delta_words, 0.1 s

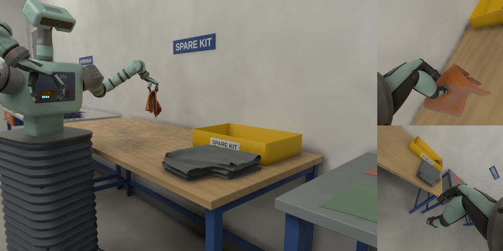R -406 47 794, 9 100 2, 95 -9 29, 47, tips 13 10 105, 18 69 105, 4 69 105. L -229 82 1807, -1 100 0, -93 -1 -36, 2, tips 7 -24 104, 18 -37 104, 4 -40 105. Base. Camera 349, 0 16 99, 100 0 0

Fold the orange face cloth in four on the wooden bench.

R right 0 close 1t500500500i500500500m500500500 L right 14 up 4 away 5 ccw 6 close 2t510464484i497519487m500512493
